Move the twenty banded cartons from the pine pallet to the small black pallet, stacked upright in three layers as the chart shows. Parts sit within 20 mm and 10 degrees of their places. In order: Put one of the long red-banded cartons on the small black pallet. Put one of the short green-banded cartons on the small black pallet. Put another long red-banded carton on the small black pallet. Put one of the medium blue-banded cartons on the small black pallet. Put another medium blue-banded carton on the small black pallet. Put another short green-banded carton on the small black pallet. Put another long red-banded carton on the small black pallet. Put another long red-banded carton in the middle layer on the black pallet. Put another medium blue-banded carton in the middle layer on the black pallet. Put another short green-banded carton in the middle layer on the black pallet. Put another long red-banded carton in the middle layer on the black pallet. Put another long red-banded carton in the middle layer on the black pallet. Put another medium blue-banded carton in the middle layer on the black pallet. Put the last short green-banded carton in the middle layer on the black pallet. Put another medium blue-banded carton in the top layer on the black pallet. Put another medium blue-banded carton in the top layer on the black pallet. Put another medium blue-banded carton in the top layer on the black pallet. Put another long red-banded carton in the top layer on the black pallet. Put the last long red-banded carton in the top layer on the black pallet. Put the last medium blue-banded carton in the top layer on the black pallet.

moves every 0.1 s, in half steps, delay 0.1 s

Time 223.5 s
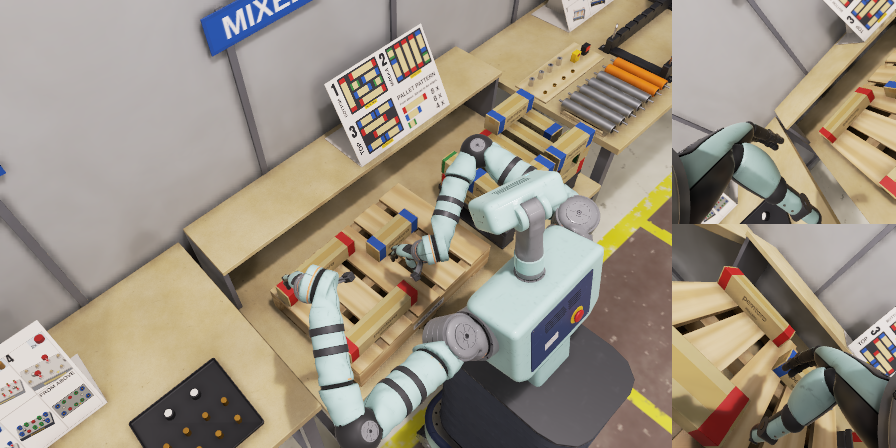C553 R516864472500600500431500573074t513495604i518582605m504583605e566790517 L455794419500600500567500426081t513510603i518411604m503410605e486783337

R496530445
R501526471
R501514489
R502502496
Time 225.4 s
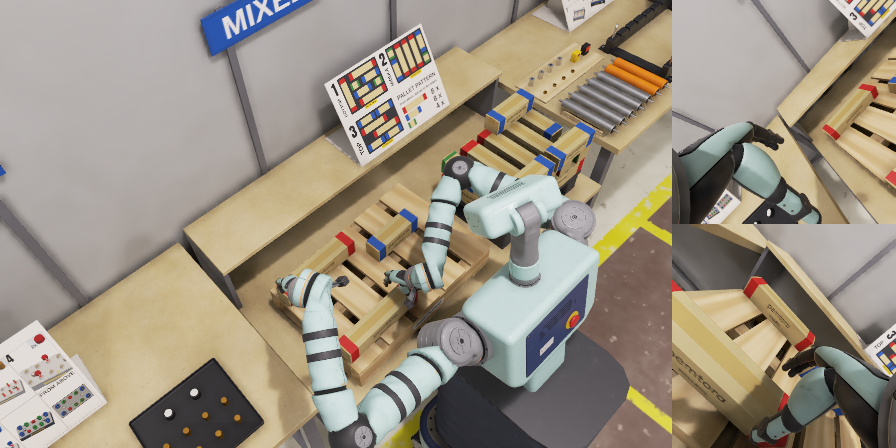C553 R507869459500600499431501573074t513495604i518582605m504583605e549794500 L446794412500600500567500426081t513510603i518411604m503410605e475783327

B500539501
B500524500
hold
hold
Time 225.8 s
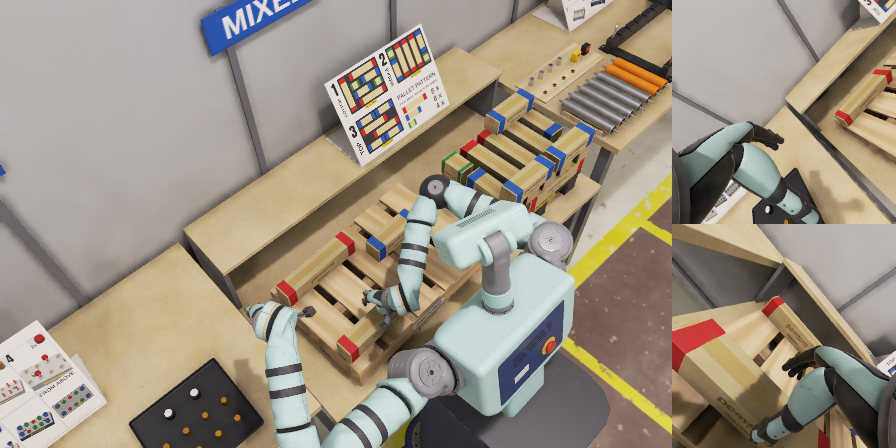C553 R495869448500600500431501572074t513495604i518582605m504583605e541794494 L434795400500600500567500426081t513510603i518411604m503410605e466783320

hold
hold
hold
R498498495
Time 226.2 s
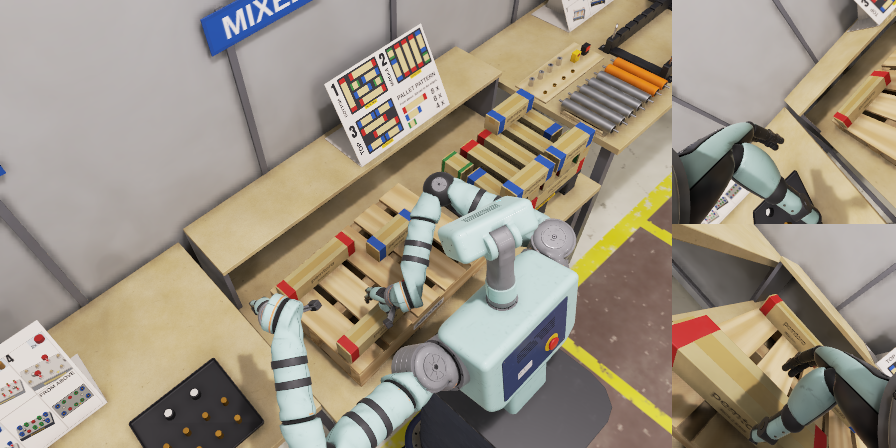C553 R496869449500600499431501573074t513495604i518582605m504583605e541794493 L436794402500600500567500426081t513510603i518411604m503410605e467783320

hold
hold
hold
hold
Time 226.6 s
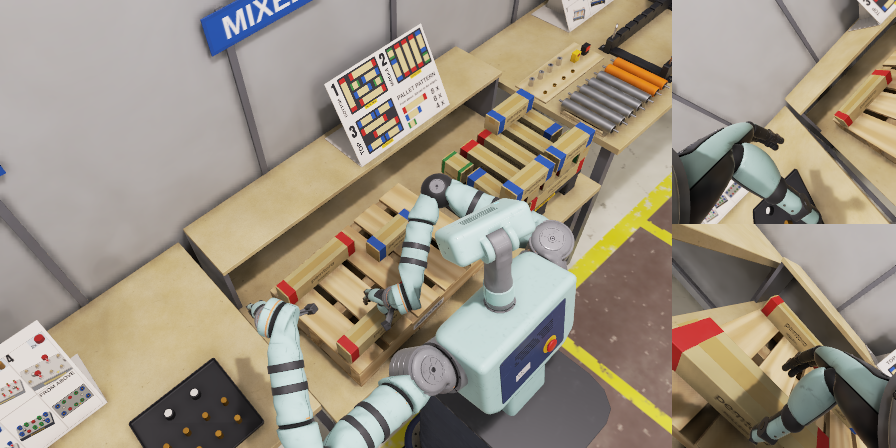C553 R496869449500600499431501572074t513495604i518582605m504583605e541794493 L436794401500600500567500426081t513510603i518411604m503410605e466783320

R501508498
R503520499502498501500
R504532500
R504540502
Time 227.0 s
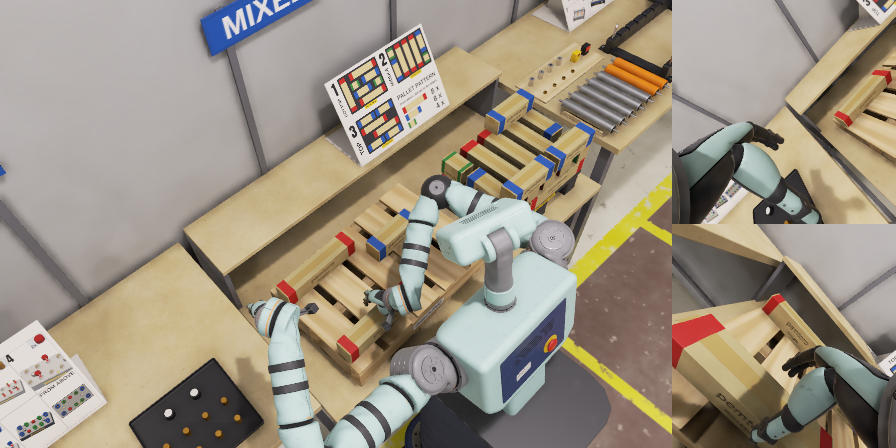C553 R496873448500600500430500572074t513495604i518582605m504583605e540797493 L435794401500600500567500426081t513510603i518411604m503410605e467783320

R502534501500500500500
R503524499
R503512499
hold
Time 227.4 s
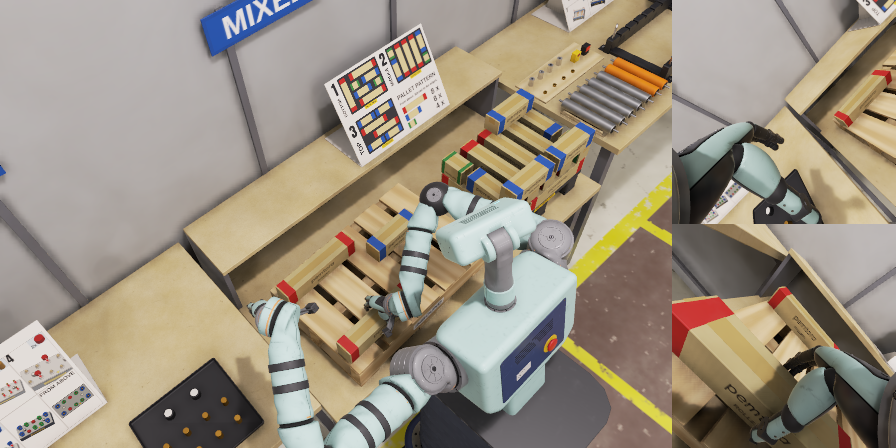C553 R496880449500600500430500572074t513495604i518582605m504583605e540802492 L435794401500600500567500426081t513510603i518411604m503410605e467783320

hold
hold
Rt500507500i500494500m500494500
Rt500513500i500488500m500488500
Rt500513500i500487500m500488500
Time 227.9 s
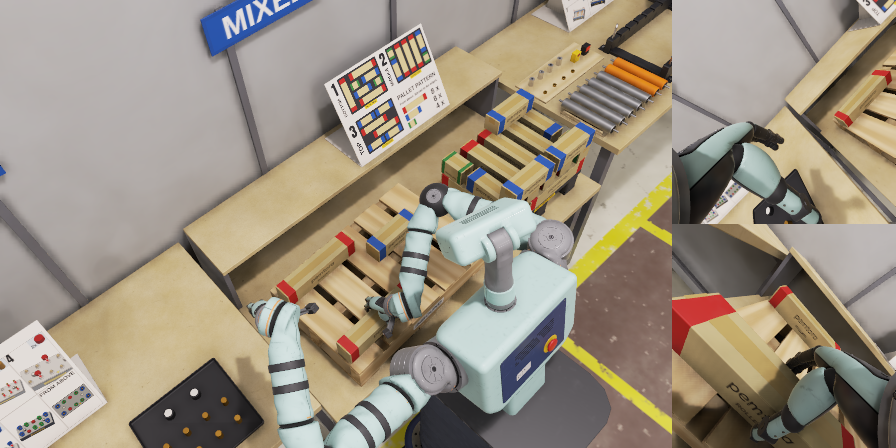C553 R496880449500600500430500572063t513501604i518577605m504577605e540802492 L435794401500600500567500426081t513510603i518411604m503410605e467783320

Rt500513500i500488500m500488500
Rt500504500i500498500m500499500
Rt501520498i500488499m500496499
Rt502537492i499479497m500491498
Rt503544487i499472495m500486497
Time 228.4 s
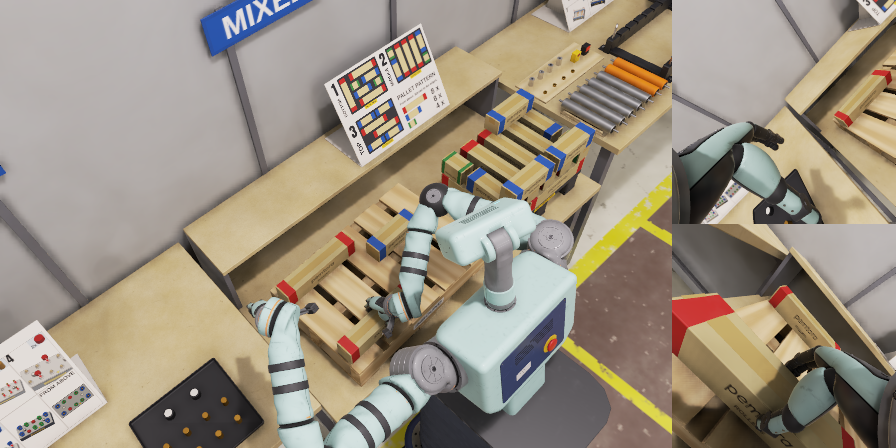C553 R496880449500600500430500572052t513507604i518572605m504573605e540802492 L435794401500600500567500426081t513510603i518411604m503410605e467783320

R502488501
R502472501t504544485i500470493m500483496
R503448508i500469493m500483497
R508422520
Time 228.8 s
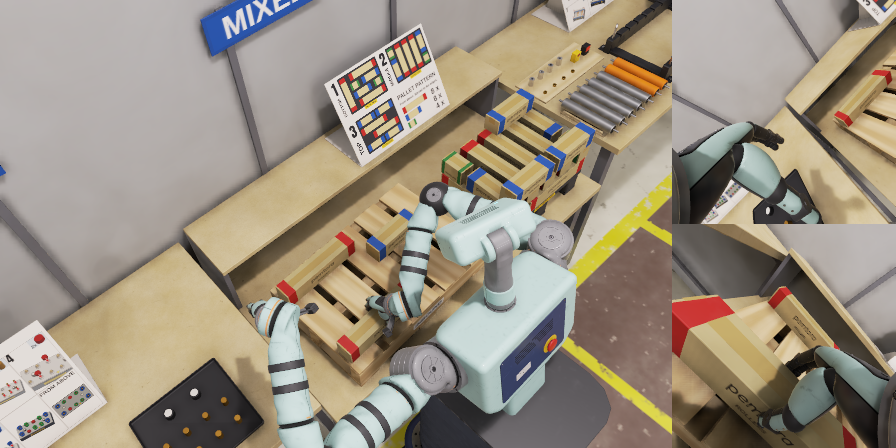C553 R496875449500600500430500572051t513508605i518572605m503573605e541798493 L435794401500600500567500426081t513510603i518411604m503410605e467783320

R517418542
R526430569
R533446587
R537460596
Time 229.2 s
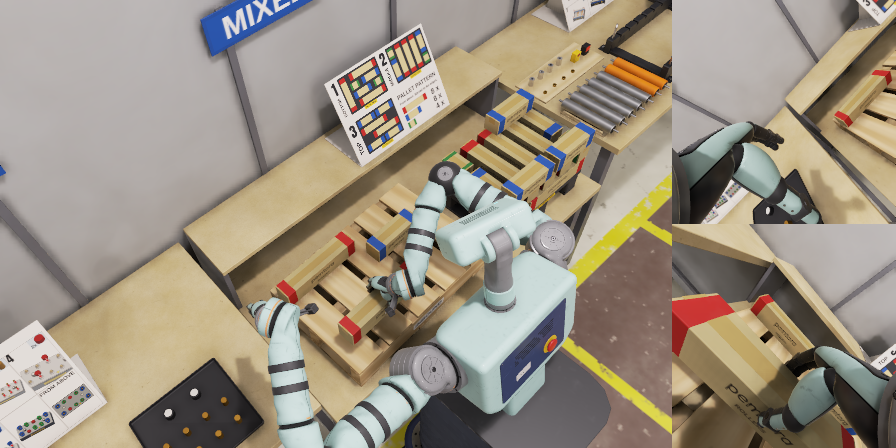C553 R501860463500600500430500572051t513508605i518572605m503573605e553787506 L435794401500600500567500426081t513510603i518411604m503410605e467783320

R540468600
R544472597501502498500
R545474594
R547474595
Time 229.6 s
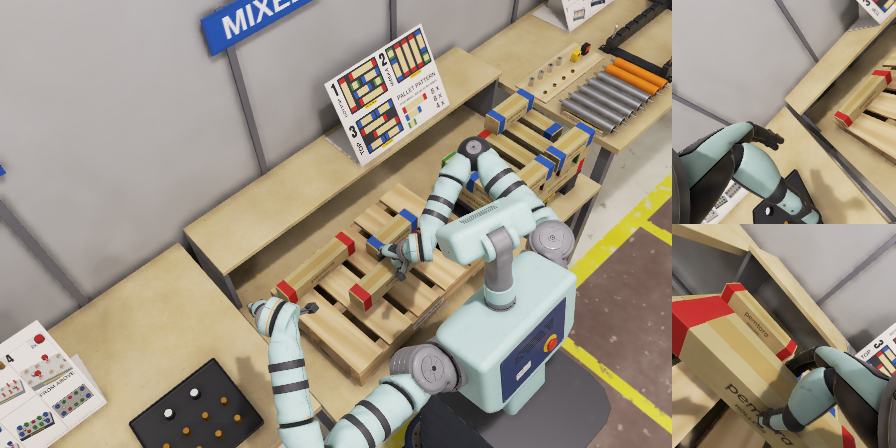C553 R510855485500600500431500572051t513508605i518572605m503573605e575784519 L435794401500600500567500426081t513510603i518411604m503410605e467783320

R552472594502502501500
R554474594
R556474590500502500500
R557474588
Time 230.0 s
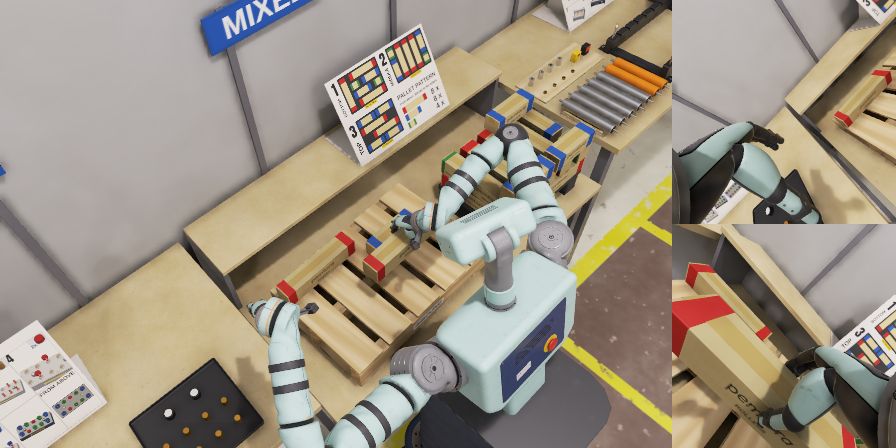C553 R521851503500600500431500573051t513508605i518572605m503573605e601783525 L435794401500600500567500426081t513510603i518411604m503410605e467783320

R560472587
R563472585
R566472584500502500500
R569474583
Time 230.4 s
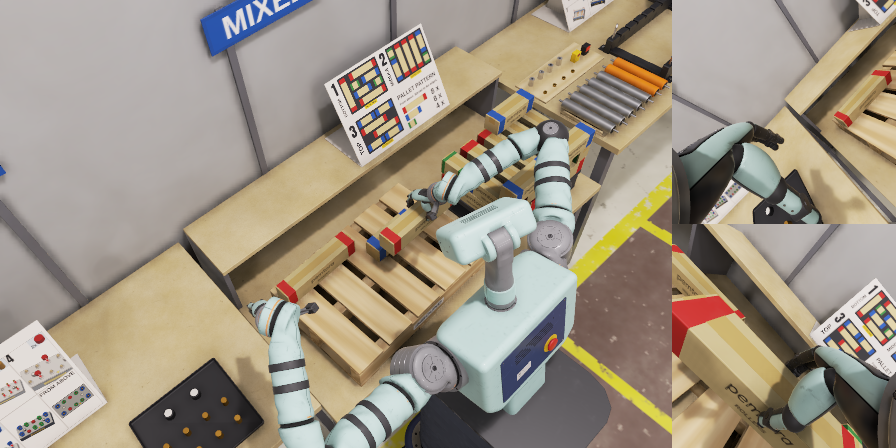C553 R534846522500600500432500573051t513508605i518572605m503573605e624782521 L436794401500600500567500426081t513510603i518411604m503410605e467783320

R570474579503502499500
R572474576503502499500
R575472575
R576472571500502500500
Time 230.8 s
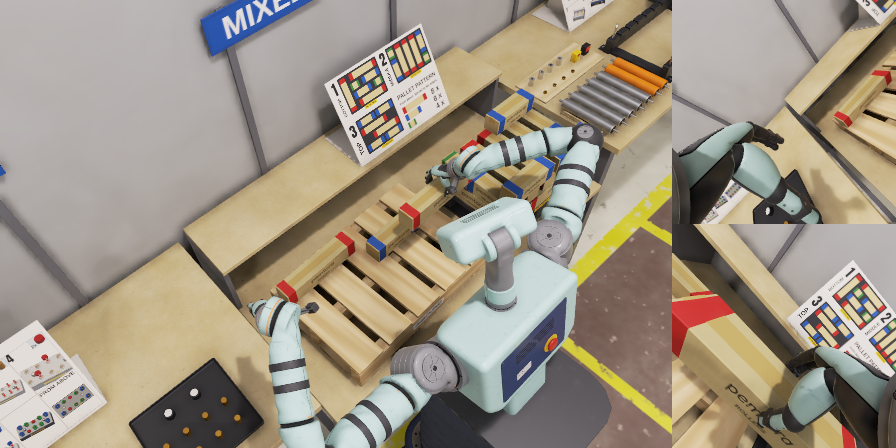C553 R553840542500600500433500574051t513508605i518572605m503573605e641781514 L436794402500600500567500426081t513510603i518411604m503410605e467783320

R577472569
R581474567
R584474566501502498500
R584472561
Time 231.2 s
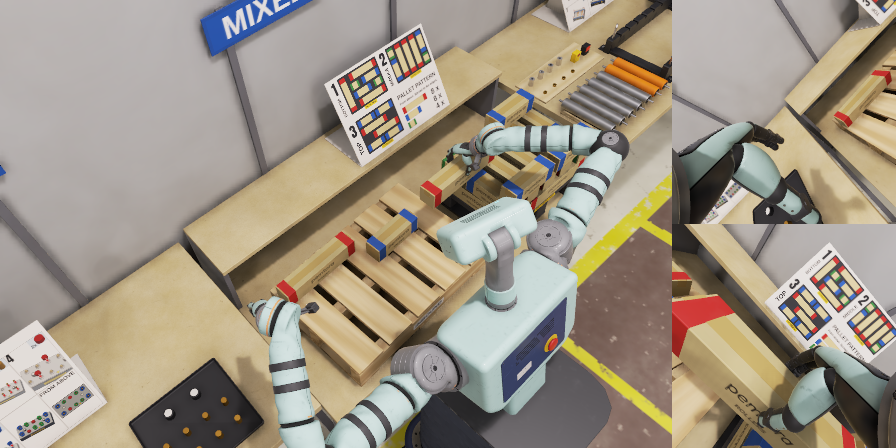C553 R571835557500600500433500575051t513508605i518572605m503573605e652780505 L436794402500600500567500426081t513510603i518411604m503410605e467783320

R587472558
R588472557502502501500
R589472555
R591472551
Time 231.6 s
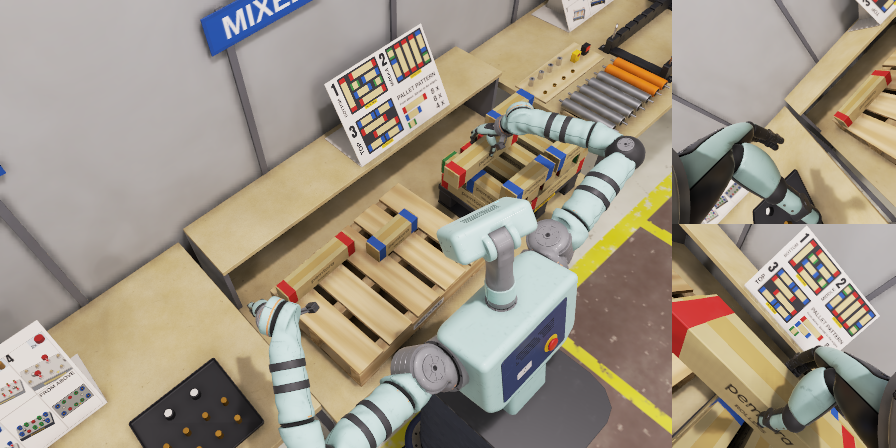C553 R591831570499600500434499575051t513508605i518572605m503573605e657779499 L436794402500600500567500426081t513510603i518411604m503410605e467783320

R592472548
R593472546501502498500e506506496
R596474545e504510500
R595474542
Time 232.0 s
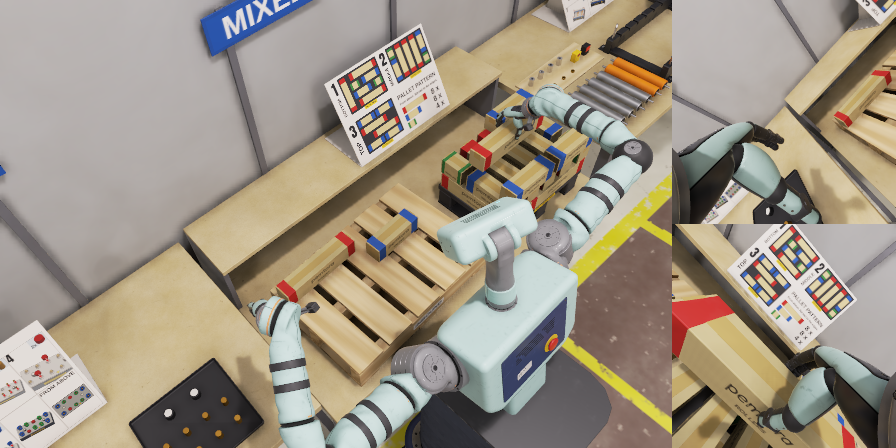C553 R609826579500600500435500576051t513508605i518572605m503573605e660780497 L436794402500600500567500426081t513510603i518411604m503410605e467783320

R592480539
R589488533
R571498524
R542510514
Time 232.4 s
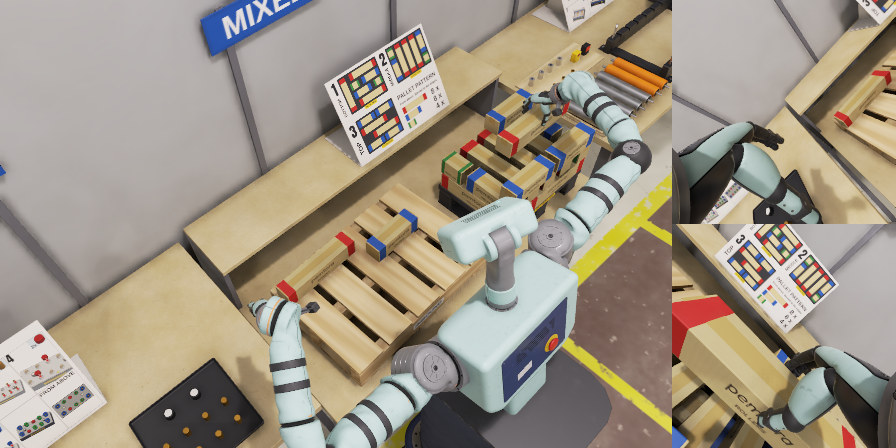C553 R629824587499600500435500576051t513508605i518572605m503573605e658781499 L436794402500600500567500426081t513510603i518411604m503410605e467783320

R520512505
hold
hold
hold
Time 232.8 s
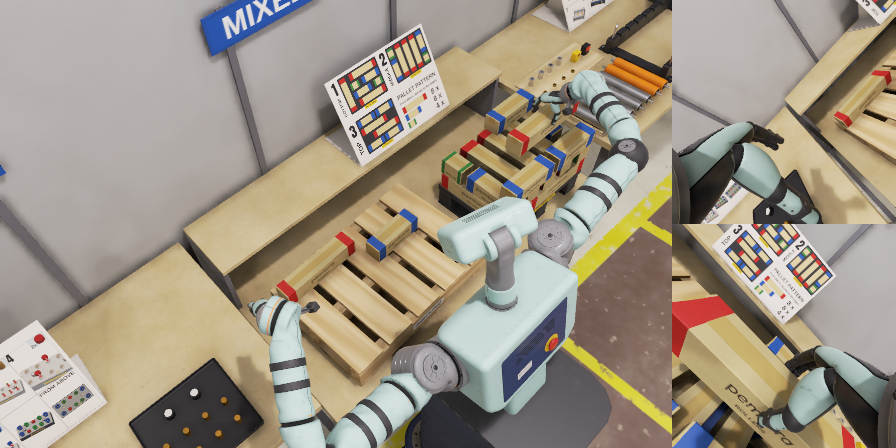C553 R634827589500600500435500576051t513508605i518572605m503573605e658781500 L436794402500600500567500426081t513510603i518411604m503410605e467783320

R500494496
R499496497
R499508497499500502500
R498522495496500503500
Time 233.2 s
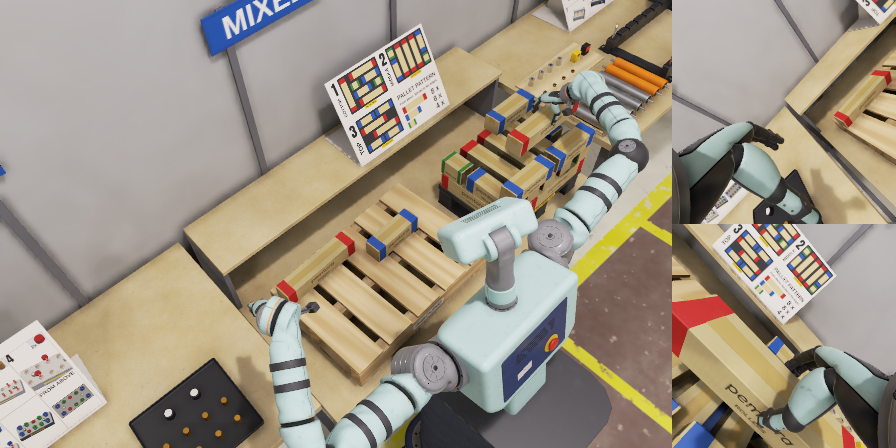C553 R633827589500600500435500576051t513508605i518572605m503573605e658781500 L436794402500600500567500426081t513510603i518411604m503410605e467783320

R501544494
R500560496
R500564496
R500560496
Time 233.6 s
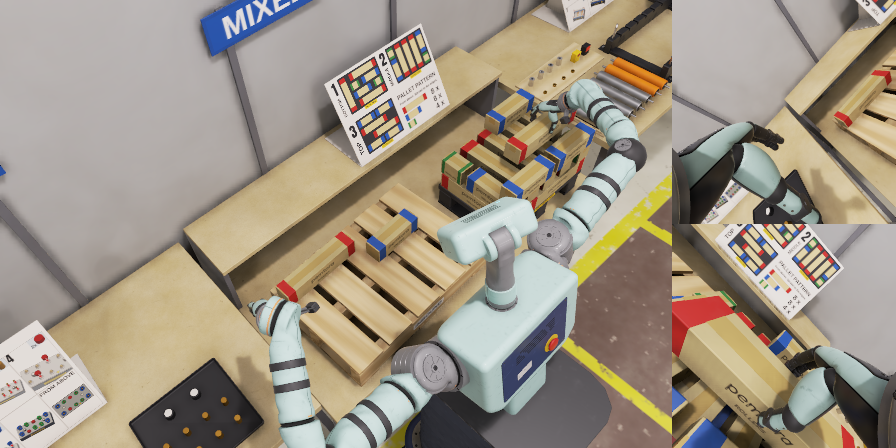C553 R633842588499600498435500576051t513508605i518572605m503573605e656782502 L436794402500600500567500426081t513510603i518411604m503410605e467783320

R500542496
R499524497
R502508496i498469493m502483496
hold
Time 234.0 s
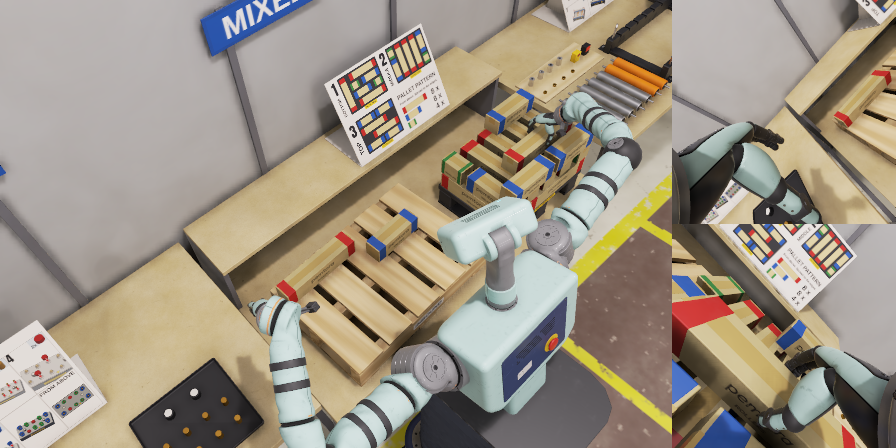C553 R633849588499600499435500576051t513508605i518572605m503573605e655783503 L436794402500600500567500426081t513510603i518411604m503410605e467783320

hold
hold
R501498498t503534492i500476496m500487498
Rt501512499i500492500m500496500
R499496497t500499500i500501500m500501500
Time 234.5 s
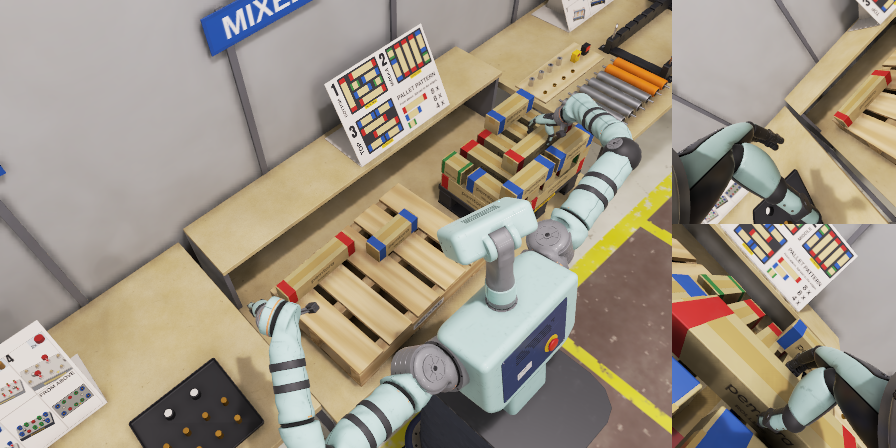C553 R633849588499600499435500576052t513508605i517572605m504573605e655783504 L436794402500600500567500426081t513510603i518411604m503410605e467783320

R499494497t500499500i499501500m500501500
R501492498t500499500i499502500m500502500
R501488498t500499500i500502500m500502500
R501480498t500495499i500506500m500506500
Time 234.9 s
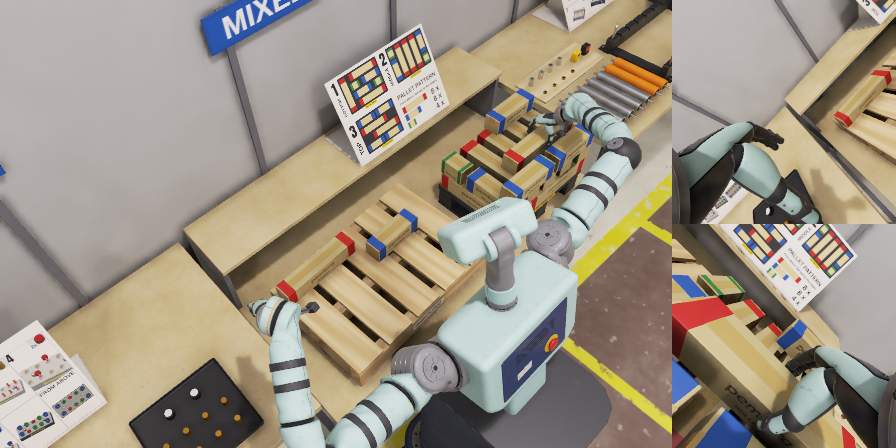C553 R633848588499600499435500576057t512505605i516575605m504575605e655783503 L436794402500600500567500426081t513510603i518411604m503410605e467783320

R498470495t500490499i501508500m500508500
R487452489t500494500i501505500m500506500
R470440483t500498500i501501500m500501500
R443452467t500502501i500497500m500497500
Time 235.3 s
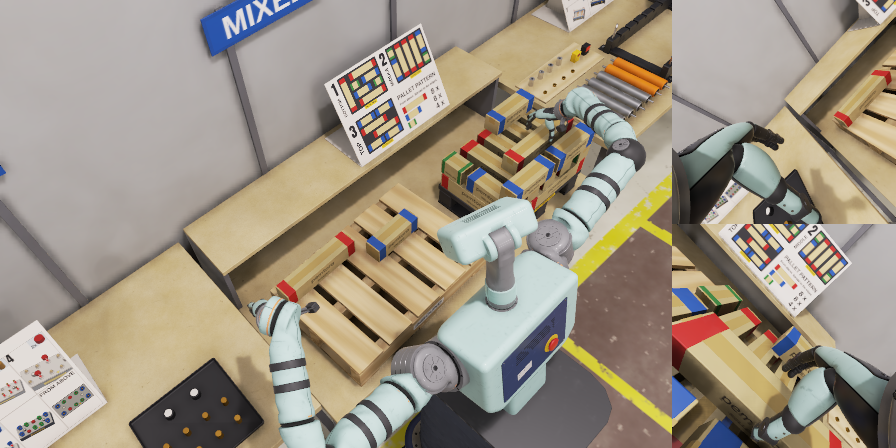C553 R630839587499600499435500576071t512498604i517581605m504582605e658781500 L436794402500600500567500426081t513510603i518411604m503410605e467783320

R417474455i500497500
R407494450t500502500
R406506447m500499500
R406512447
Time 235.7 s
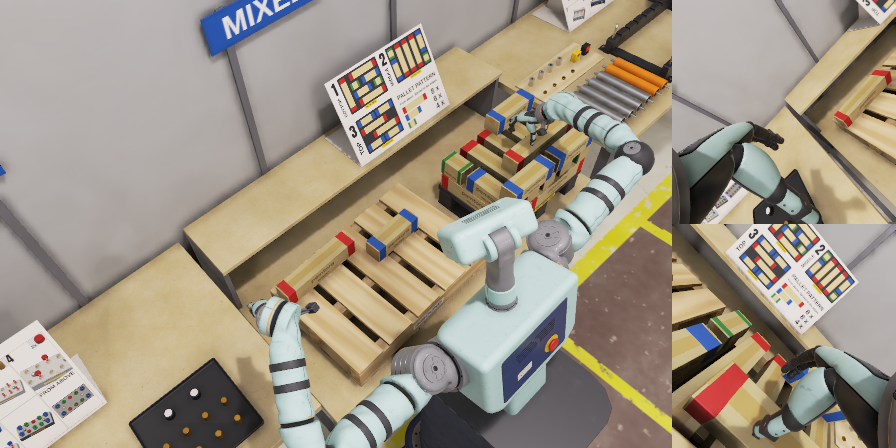C553 R610837577500600499435500576065t512500605i517578605m504579605e660779497 L436794402500600500567500426081t513510603i518411604m503410605e467783320

R405514449499498502500
R407512450
R408512448
R408514448500498500500
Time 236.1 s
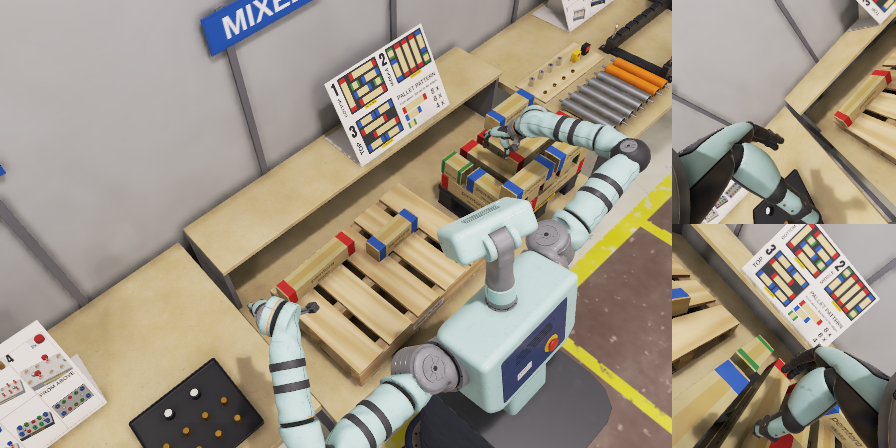C553 R586841565499600499434500575065t512501604i517578605m504579605e657779500 L436794402500600500567500426081t513510603i518411604m503410605e467783320

R408514448
R407512450
R407514450
R408514448e446506542
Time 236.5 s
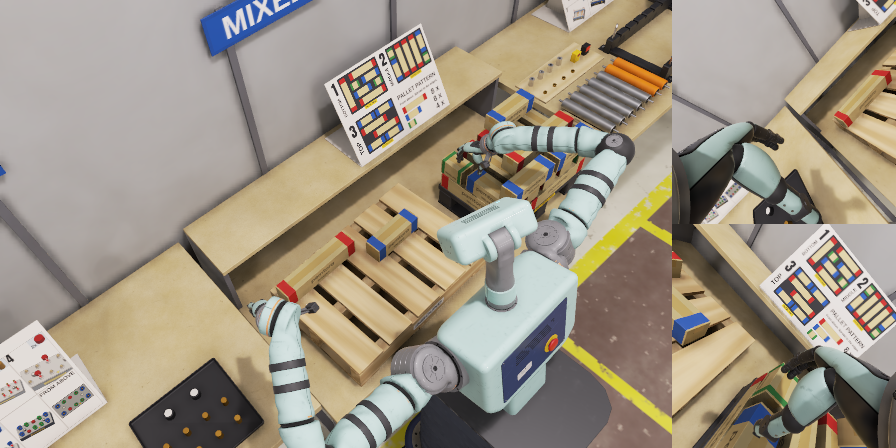C553 R565845554500600499434501575065t512501604i517578605m504579605e649782509 L436794402500600500567500426081t513510603i518411604m503410605e467783320

R408514448502498501500
R407512450
R407514450
R408512448
